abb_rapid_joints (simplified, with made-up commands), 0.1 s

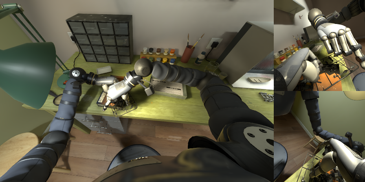R joints 67 38 -67 123 96 -60 -19, 357 16 79, -7 21 -98, -11 97 22, 71, tips 15 -12 123, 15 105 124, 6 43 80, -10 40 66, -21 39 60. L joints 39 14 -26 92 95 -92 -33, 444 -7 58, -41 -42 -81, -6 90 -43, 0, tips 21 -44 80, 17 -47 124, 6 -43 74, -10 -40 66, -22 -39 60. Torso joints 513. Camera 123 -20 468, 60 -17 -78, -27 -96 0
T_ROB_R: MoveAbsJ [66.5,37.9,-66.8,122.6,96.1,-60.0,-19.0], v10, fine, tool0;
T_ROB_R: g_MoveTo 71.4;
T_ROB_R: Set_thumb [15.1,-12.1,122.9];
T_ROB_R: Set_index [15.5,105.4,123.8];
T_ROB_R: Set_middle [5.9,43.4,80.1];
T_ROB_R: Set_ring [-9.8,39.9,66.0];
T_ROB_R: Set_little [-21.5,38.8,59.8];
T_ROB_L: MoveAbsJ [38.8,13.8,-25.8,91.7,95.4,-92.1,-32.7], v10, fine, tool0;
T_ROB_L: g_MoveTo 0.0;
T_ROB_L: Set_thumb [20.8,-44.4,80.1];
T_ROB_L: Set_index [17.5,-46.7,124.2];
T_ROB_L: Set_middle [6.4,-43.4,74.2];
T_ROB_L: Set_ring [-9.7,-40.3,66.1];
T_ROB_L: Set_little [-22.5,-39.2,60.1];
Set_torso [512.8];

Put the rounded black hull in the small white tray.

T_ROB_R: Set_thumb [15.1,-12.1,123.7];
T_ROB_R: Set_index [16.2,105.7,124.3];
T_ROB_R: Set_middle [5.9,43.4,75.1];
T_ROB_R: Set_ring [-9.9,39.8,66.0];
T_ROB_R: Set_little [-21.3,38.8,59.7];
T_ROB_L: Set_thumb [20.8,-44.5,80.1];
T_ROB_L: Set_index [17.2,-46.6,124.3];
T_ROB_L: Set_middle [6.0,-43.5,73.8];
T_ROB_L: Set_ring [-9.9,-39.6,66.6];
T_ROB_L: Set_little [-22.5,-39.3,60.1];
